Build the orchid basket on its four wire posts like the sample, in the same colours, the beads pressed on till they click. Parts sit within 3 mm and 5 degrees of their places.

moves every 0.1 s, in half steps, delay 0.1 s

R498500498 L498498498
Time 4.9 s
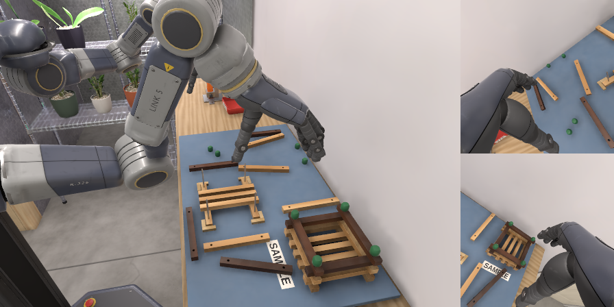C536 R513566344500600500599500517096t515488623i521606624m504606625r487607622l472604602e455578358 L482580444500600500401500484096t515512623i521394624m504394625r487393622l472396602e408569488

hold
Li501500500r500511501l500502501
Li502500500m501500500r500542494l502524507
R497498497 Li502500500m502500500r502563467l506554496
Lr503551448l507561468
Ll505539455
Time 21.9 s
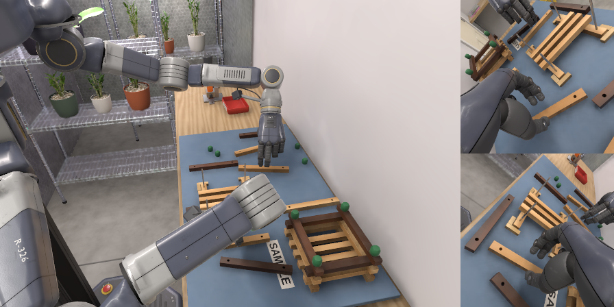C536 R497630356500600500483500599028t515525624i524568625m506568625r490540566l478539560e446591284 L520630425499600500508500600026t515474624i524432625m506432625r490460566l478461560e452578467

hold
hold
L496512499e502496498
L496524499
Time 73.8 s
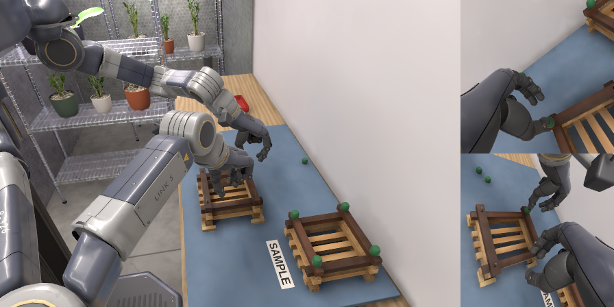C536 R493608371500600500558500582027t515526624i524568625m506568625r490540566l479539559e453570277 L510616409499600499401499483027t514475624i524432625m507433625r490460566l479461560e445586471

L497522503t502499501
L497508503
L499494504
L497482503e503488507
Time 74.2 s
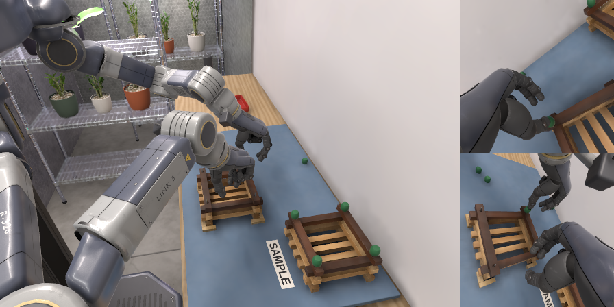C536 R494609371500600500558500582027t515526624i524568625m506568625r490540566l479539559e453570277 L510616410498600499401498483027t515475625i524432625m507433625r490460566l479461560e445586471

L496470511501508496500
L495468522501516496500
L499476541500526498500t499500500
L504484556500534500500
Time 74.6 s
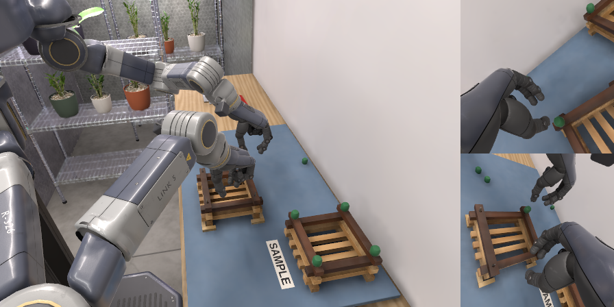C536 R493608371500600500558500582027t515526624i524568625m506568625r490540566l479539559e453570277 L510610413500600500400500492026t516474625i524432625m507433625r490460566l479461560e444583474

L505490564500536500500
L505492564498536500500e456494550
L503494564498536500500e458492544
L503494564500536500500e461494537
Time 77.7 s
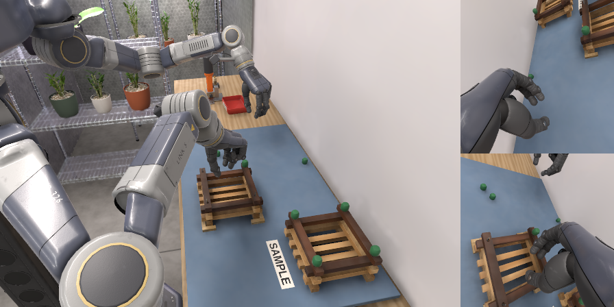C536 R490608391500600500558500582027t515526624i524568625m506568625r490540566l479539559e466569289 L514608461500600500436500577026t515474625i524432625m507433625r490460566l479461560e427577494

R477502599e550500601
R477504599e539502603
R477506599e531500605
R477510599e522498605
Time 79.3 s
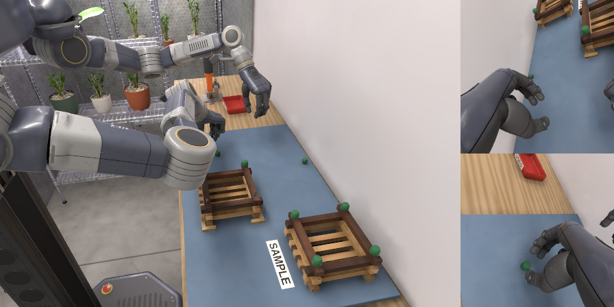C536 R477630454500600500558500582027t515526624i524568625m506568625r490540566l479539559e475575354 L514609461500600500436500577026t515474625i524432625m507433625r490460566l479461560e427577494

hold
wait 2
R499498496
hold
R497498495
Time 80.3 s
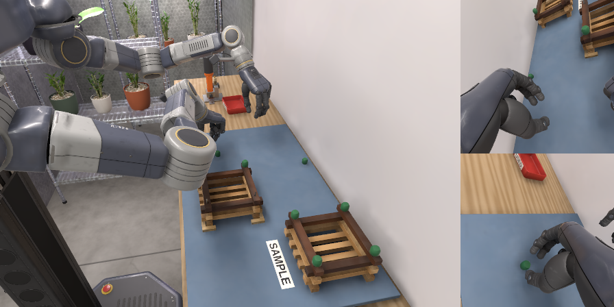C536 R477630453500600500558500582027t515526624i524568625m506568625r490540566l479539559e475575353 L514609462500600500436500577026t515474625i524432625m507433625r490460566l479461560e427577494

R498524498
R498530498
R499528496t500504500i500496500m500496500e496508501
R497520497t500505500i500495500m500495500
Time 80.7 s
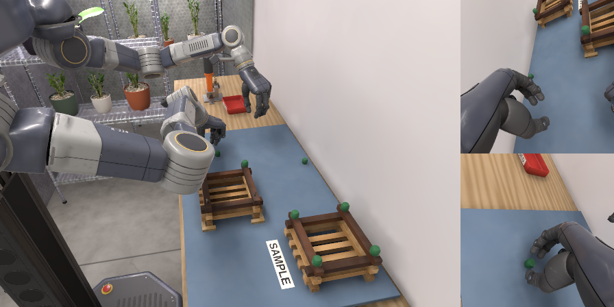C536 R477635453500600500558501582027t515526624i524568625m506567625r490540566l479539559e474577353 L514609462500600500436500577026t515474625i524432625m507433625r490460566l479461560e427577494

R498510498t500505500i500495500m500495500
Rt500504500i500495500m500495500
R498500498t500504500i500495500m500495500
Rt500504500i500495500m500495500
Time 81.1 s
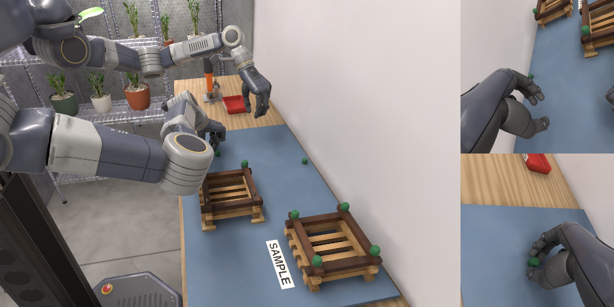C536 R477637453500600500558500582014t515532624i524561626m506561625r490540566l479539559e473578353 L514609462500600500436500577026t515474625i524432625m507433625r490460566l479461560e427577494

R498496498t500499500i500494500m500499500
R498484498t500503499i500498499m500499499
R499468496t501508497i499498498m500497498r500500499l500501499
R499448487t501512497i499498499m500496499r500500497l501500497
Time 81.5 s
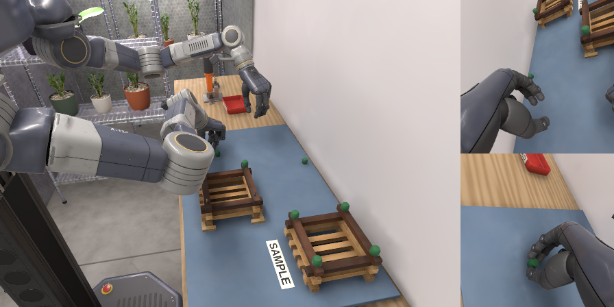C536 R477635453500600500558500582012t515531625i524558626m507559625r490540566l479539559e474578353 L514609462500600500436500577026t515474625i524432625m507433625r490460566l479461560e427577494

R497432475t501508498i499498499m500497499e519470479
R496428452t501508498i499496499m499496498r500500497l501500497e523470460
R494436431i499495498m499495498r500500497e520478443
R496452415t501509498l500500498e516488426
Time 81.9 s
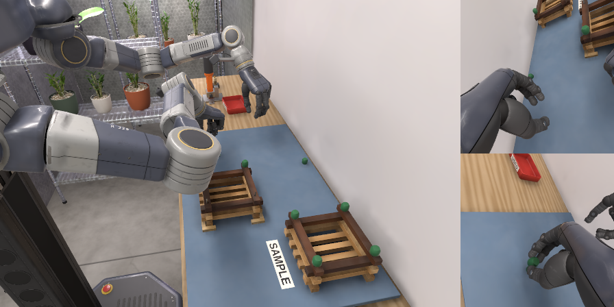C536 R477621446500600500558500582010t515534624i524559625m506559625r490540562l479539556e477572348 L514609462500600500436500577026t515474625i524432625m507433625r490460566l479461560e427577494

R496466407t501510497i499494498m500495498r500500497l500500498e510494416
R495478401t501511497l500501498e503500409
R493484398r500501497l500501498e496500405
R493492400e486504403
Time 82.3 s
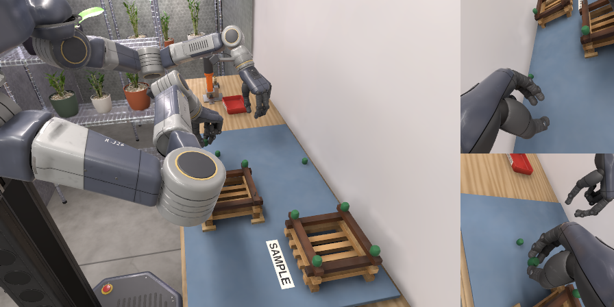C536 R476614426500600500558500582009t515534624i524559625m506558625r490540559l479540553e480571330 L514609461500600500436500577026t515474625i524432625m507433625r490460566l479461560e427577494

R494498405e479504406
R495500419r500501499l500501499
R495500438
R496506462
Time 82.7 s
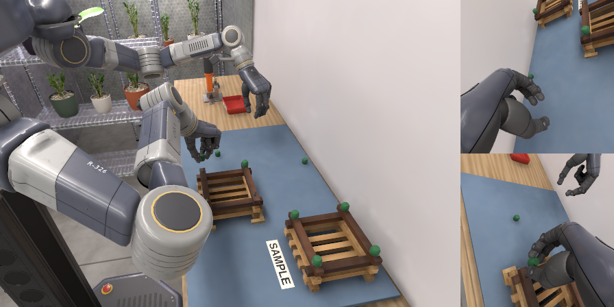C536 R475614407500600500558500582009t515534624i524559625m506558625r490541557l479540552e476572310 L514609461500600500436500577026t515474625i524432625m507433625r490460566l479461560e427577494

R498514483r499501499l500501499
R499510494
hold
R498500500
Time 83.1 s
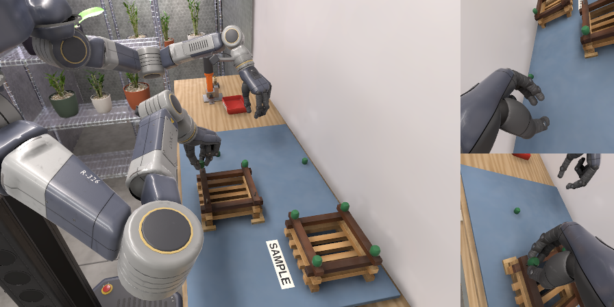C536 R475616403500600500558500582009t515534624i524559625m506559625r490542556l478542551e473573304 L514609462500600500436500577026t515474625i524432625m507433625r490460566l479461560e427577494

hold
hold
hold
hold
R498500500
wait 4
R500498498
R500500498
R498504500
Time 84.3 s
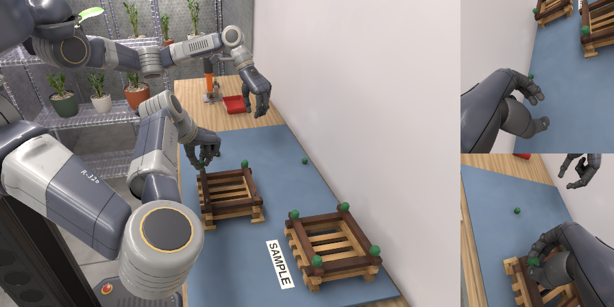C536 R475616404500600500558500582009t515534624i524559625m506559625r490542556l478542551e473573304 L514609461500600500436500577026t515474625i524432625m507433625r490460566l479461560e427577494

R498510500
R498512498
R498512498
R498510500
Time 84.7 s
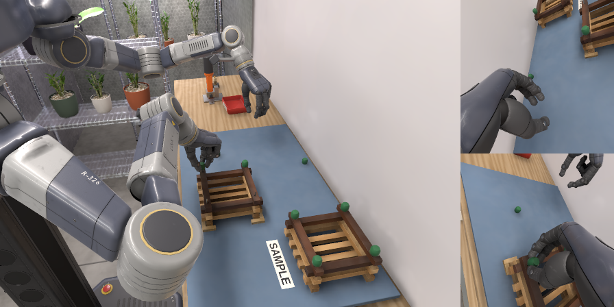C536 R475618404500600500558500582009t515534624i524559625m506559625r490542556l478542551e472574304 L514609461500600500436500577026t515474625i524432625m507433625r490460566l479461560e427577494

R498506500
hold
hold
hold
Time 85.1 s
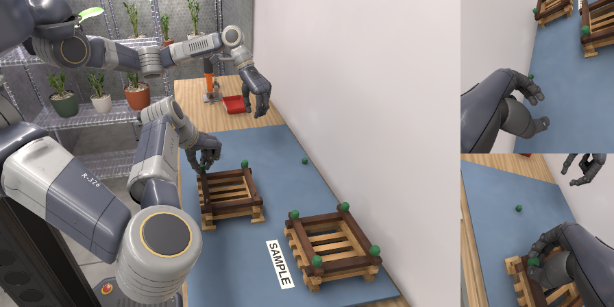C536 R475619404500600500558500582009t515534624i524559625m506558625r490542556l478542551e472575304 L514609461500600500436500577026t515474625i524432625m507433625r490460566l479461560e427577494

R498500498t501505499i499497499m500497499
R498502498t501500500i500499500m500499500
Rt500499500i500502500m500502500
R498498498t500498500i500503500m500503500
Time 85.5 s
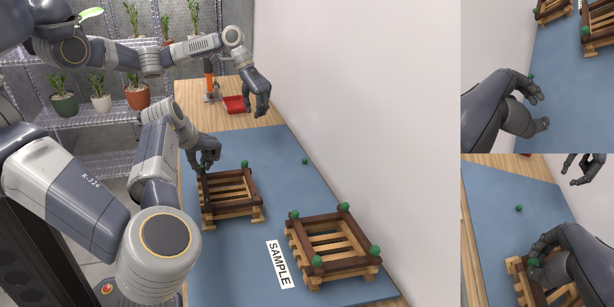C536 R475620404500600500558500582011t515533625i524559625m506559625r490542556l478542551e472575304 L514609461500600500436500577026t515474625i524432625m507433625r490460566l479461560e427577494

R498490498t500497500i500504500m500504500
R498482500t500493500i500507500m500508500r500499502l500499501e507486504
R498476502t500495500l501497503e511480506
R501474504r500499506l501498505
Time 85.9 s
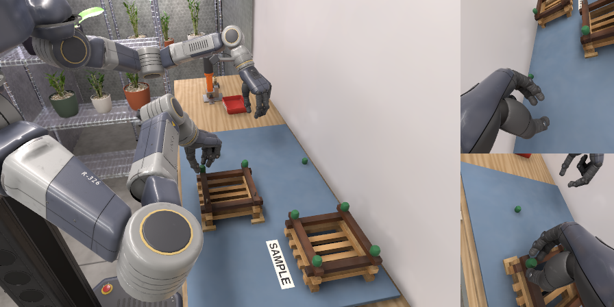C536 R475617404500600500558500582022t515528625i524565625m506565625r490541557l478541551e473574304 L514609461500600500436500577026t515474625i524432625m507433625r490460566l479461560e427577494

R508482512t500499500m500501500r500499504
R512492519l500500502
R512498519r500500502l500500502
R508502512r500500502
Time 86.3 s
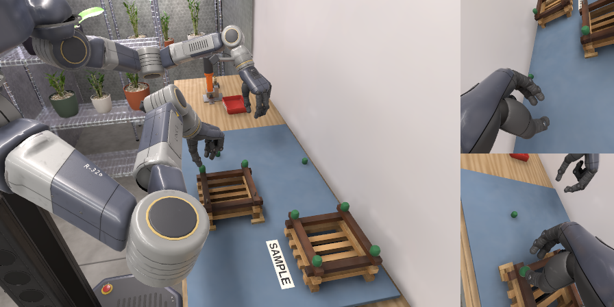C536 R477614407500600500558500582026t515526625i524568625m506568625r490540562l478539556e475572307 L514609461500600500436500577026t515474625i524432625m507433625r490460566l479461560e427577494

R501504504r500500502
R498508500r500500502l501500502
R498512498r500500502
R498516498r500500502
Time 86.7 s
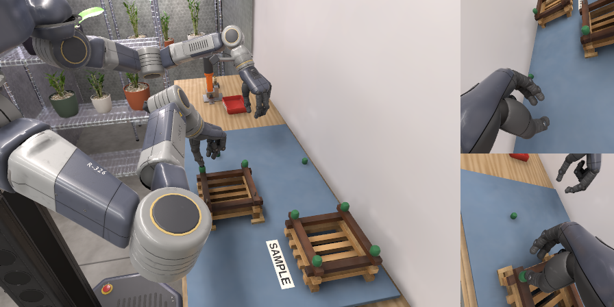C536 R478615409500600500558500582027t515526625i524568625m506568625r490540564l479539558e475572309 L514608461500600500436500577026t515474625i524432625m507433625r490460566l479461560e427577494

R498522498l500500501
R500528498
R501532496
R501536496
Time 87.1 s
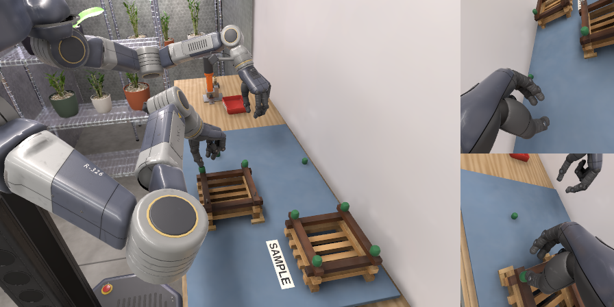C536 R478616409500600500558500582027t514525624i524568625m506568625r490540566l479539559e475573309 L514608461500600500436500577026t515474625i524432625m507433625r490460566l479461560e427577494

R503536497t501500501
hold
Rt502500501
hold
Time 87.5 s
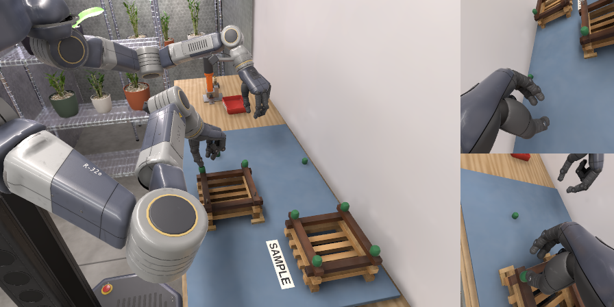C536 R478616409499600499557501582027t514526624i524568625m506568625r490540566l479539559e475573310 L514608461500600500436500577026t515474625i524432625m507433625r490460566l479461560e427577494

R503522495
R501508494
R501496496t502500502e499494494
R500484500503500497500
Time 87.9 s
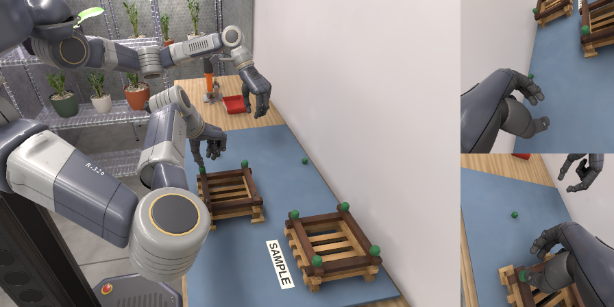C536 R478616408499600499558502582027t516526624i524568625m506568625r490540566l479539559e475573310 L514609461500600500436500577026t515474625i524432625m507433625r490460566l479461560e427577494

R499480516503494497500t500500501
R499484535502488498500t499500499
R505494560500480498500
R511502582500472498500t499500499
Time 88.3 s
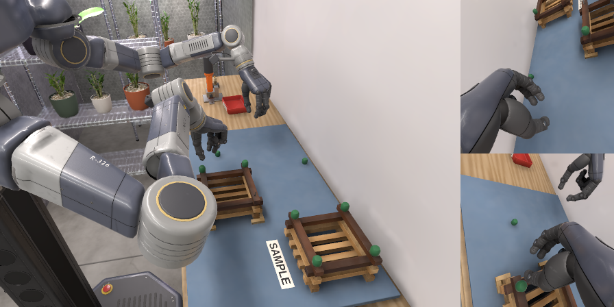C536 R479613414500600499552501585027t516526625i524568625m506568625r490540566l479539559e477570313 L514608461500600500436500577026t515474625i524432625m507433625r490460566l479461560e427577494

R511508592500468500500e517488575
R511514592502468500500e511488580
R512526588502468500500
R510540578502470498500
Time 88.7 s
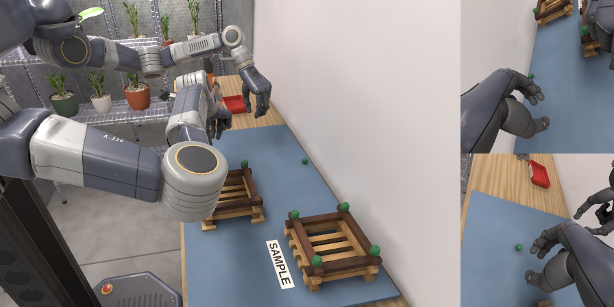C536 R482616434500600499531501595027t515526624i524568625m506568625r490540566l479539559e481568329 L514609462500600500436500577026t515474625i524432625m507433625r490460566l479461560e427577494

R506552557502474498500
R503556533502476500500
R501546515502484500500
R499530504502492498500
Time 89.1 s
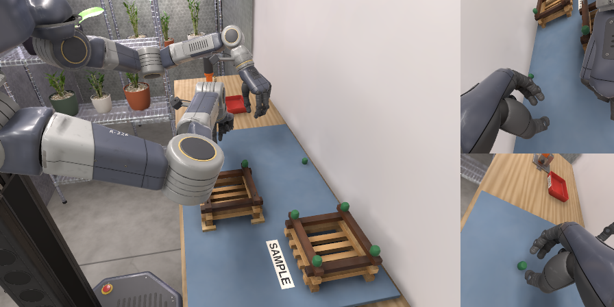C536 R484627446500600499512501599027t515526624i524568625m506568625r490540566l479539559e479572341 L514609462500600500436500577026t515474625i524432625m507433625r490460566l479461560e427577494

R498516498
hold
R498500498500500500500
hold
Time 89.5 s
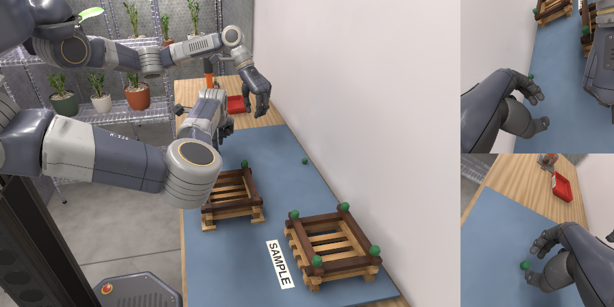C536 R484630446500600500509500600027t515526624i524568625m506568625r490540566l479539559e478574342 L514608461500600500436500577026t515474625i524432625m507433625r490460566l479461560e427577494

R498500498
R499510496e500500500
R497522495e498504502
R497528495
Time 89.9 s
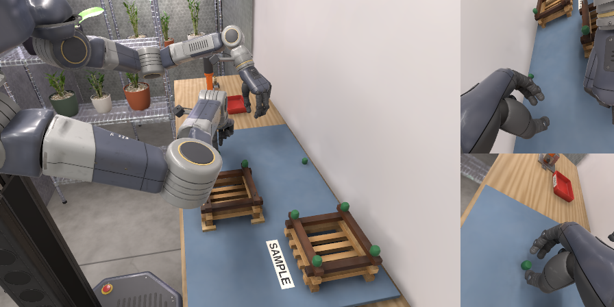C536 R484632446500600500509500600027t515526624i524568625m506568625r490540566l479539559e478574342 L514609462500600500436500577026t515474625i524432625m507433625r490460566l479461560e427577494

R497528497t500504500i500496500m500496500
R498520500t500505500i500495500m500495500
R498512498t500505500m500495500
Rt500504500i500495500m500495500
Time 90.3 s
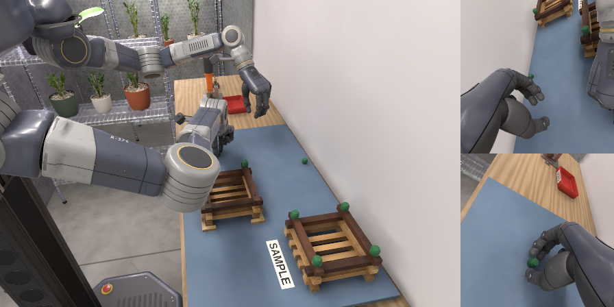C536 R484637446500600500509500600019t516529624i524564625m506564625r490540566l479539559e476577342 L514609462500600500436500577026t515474625i524432625m507433625r490460566l479461560e427577494

R498500498t499504500i500495500m500495500
Rt499504500i500495500m500495500
R498496498t499500500i499495500m500499500
R498484498i499494500
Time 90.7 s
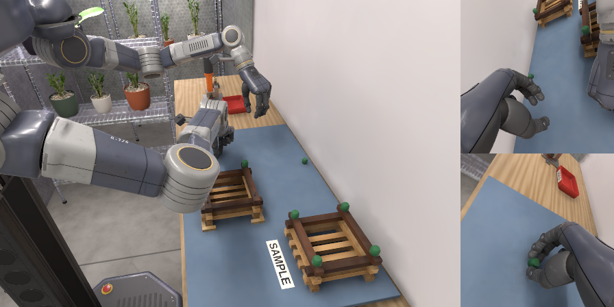C536 R484637446500600500509500600012t515532625i524559626m506560626r490540566l479539559e476577342 L514609462500600500436500577026t515474625i524432625m507433625r490460566l479461560e427577494

R497468495t501505499i499499500m500497499
R497446487t502511497i499498498m500495498r500500498l500500499
R498432473t502512497r500500497l501500497e516468475
R496430452t501510497i499497498
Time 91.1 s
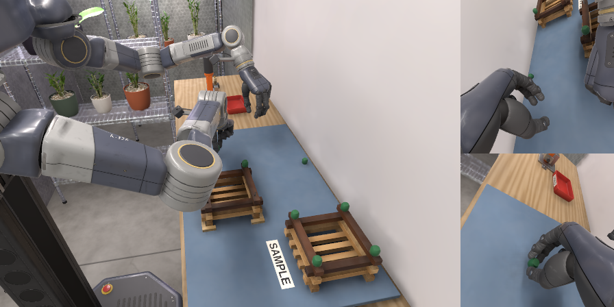C536 R483629444500600500509500600011t515533625i524558625m506559626r490540565l478539559e478575341 L514609462500600500436500577026t515474625i524432625m507433625r490460566l479461560e427577494

R494436433i499496499m500495498r500500497l501501497
R493448417t500510497i499495499r500500497
R494460407t500511497i499494498m500494497l500500498e498488414
R495470401t500512497m499493497r500500497l500500498e489490408
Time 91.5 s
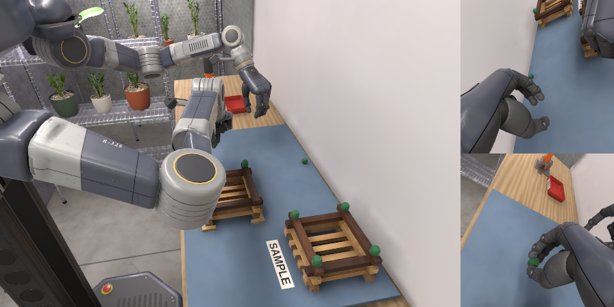C536 R483616429501600500510500600010t515534624i523558626m507559626r490540561l479540555e480570327 L514609462500600500436500577026t515474625i524432625m507433625r490460566l479461560e427577494

R493478398l500500498e479496406
R493484398r500501497l500501498e471502408
R492488396e463504408
R494492396e452506408
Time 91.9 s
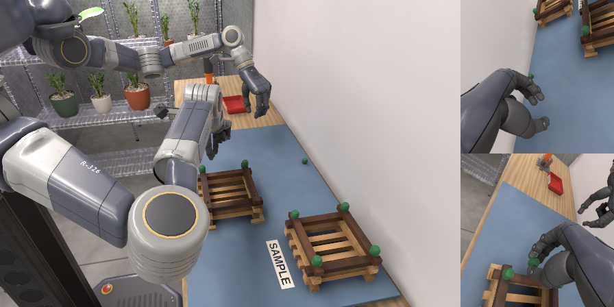C536 R482612407501600500510499600010t515534625i523558625m506559625r490541558l478540553e475569306 L514609461500600500436500577026t515474625i524432625m507433625r490460566l479461560e427577494

R494496396r500501498l500501498e445506414
R493500398e438506419
R494502405e434506426
R495508421r499502499e441506442
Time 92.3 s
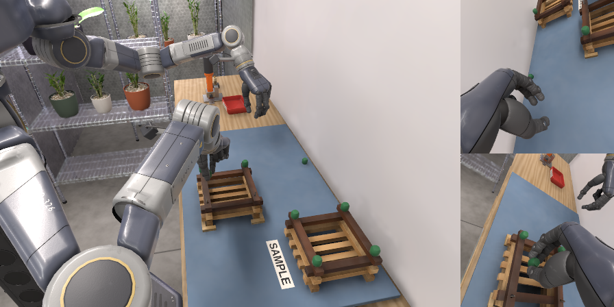C536 R481611385501600500510500600010t515534625i523558625m506559625r490542556l478541551e463570286 L514608461500600500436500577026t515474625i524432625m507433625r490460566l479461560e427577494

R495514440
R497520465
R499522487
R498514500
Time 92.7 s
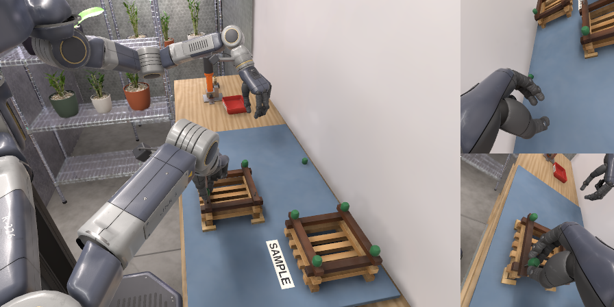C536 R480614374500600500509500600010t515534625i523558625m506559625r490543556l478542551e451572276 L514608461500600500436500577026t515474625i524432625m507433625r490460566l479461560e427577494

R498504500
R498500500
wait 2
R500500502
R500500502500498500500
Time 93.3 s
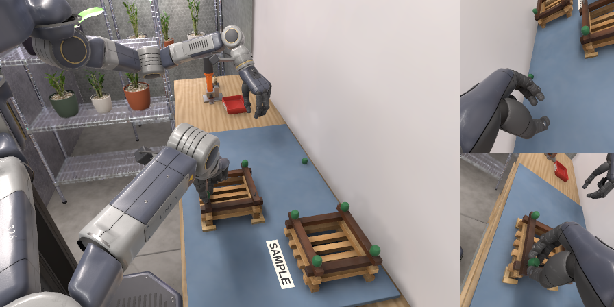C536 R480616374500600500509500600010t515534625i523558625m506559625r489543556l478542551e451573276 L514608461500600500436500577026t515474625i524432625m507433625r490460566l479461560e427577494

R498502502
R498504502
R498508500
R498512500
